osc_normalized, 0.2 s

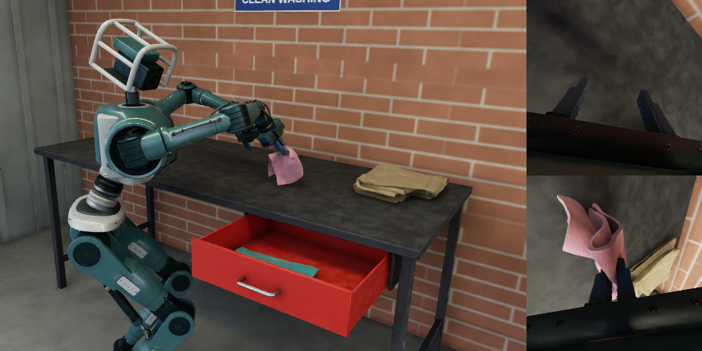R 577 116 950, 60 14 -78, 58 60 55, 8. L 513 344 911, 47 40 -79, 86 -42 30, 70. Base. Camera 172 -1599 1377, 18 94 -29, 98 -18 3

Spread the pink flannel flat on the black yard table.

[-0.013, -0.034, -0.051, 0.008, -0.009, -0.014, 0.91, 0.000, 0.000, 0.000, 0.000, 0.000, 0.000, -0.26, 0.000, 0.000, 0.000]
